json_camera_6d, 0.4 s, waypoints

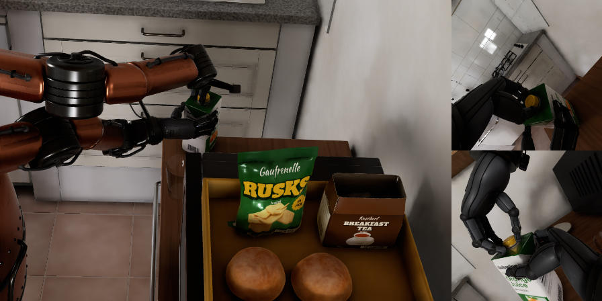R -58 -95 1557, 50 -51 70, 86 37 -34, 58, tips 16 3 105, 17 75 105, 3 74 105, -9 74 102. L -52 -123 1536, -5 65 76, -4 76 -65, 17, tips 12 -26 104, 17 -57 105, 2 -54 105, -11 -50 102. Camera 2019, 9 -73 -68
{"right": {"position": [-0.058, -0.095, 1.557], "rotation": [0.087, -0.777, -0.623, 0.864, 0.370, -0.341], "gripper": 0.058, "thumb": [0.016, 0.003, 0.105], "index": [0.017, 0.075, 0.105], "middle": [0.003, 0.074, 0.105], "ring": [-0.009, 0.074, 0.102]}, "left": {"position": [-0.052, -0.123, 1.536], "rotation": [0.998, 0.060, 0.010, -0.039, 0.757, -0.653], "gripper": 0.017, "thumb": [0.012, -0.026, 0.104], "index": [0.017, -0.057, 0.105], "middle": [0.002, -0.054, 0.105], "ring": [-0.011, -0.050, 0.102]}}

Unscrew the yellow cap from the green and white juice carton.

{"right": {"position": [-0.059, -0.091, 1.559], "rotation": [0.093, -0.780, -0.619, 0.864, 0.372, -0.340], "gripper": 0.043, "thumb": [0.014, 0.051, 0.091], "index": [0.017, 0.048, 0.101], "middle": [0.003, 0.059, 0.102], "ring": [-0.009, 0.068, 0.102]}, "left": {"position": [-0.051, -0.122, 1.536], "rotation": [0.997, 0.078, 0.026, -0.043, 0.761, -0.648], "gripper": 0.018, "thumb": [0.012, -0.023, 0.104], "index": [0.017, -0.059, 0.106], "middle": [0.002, -0.056, 0.105], "ring": [-0.011, -0.052, 0.102]}}
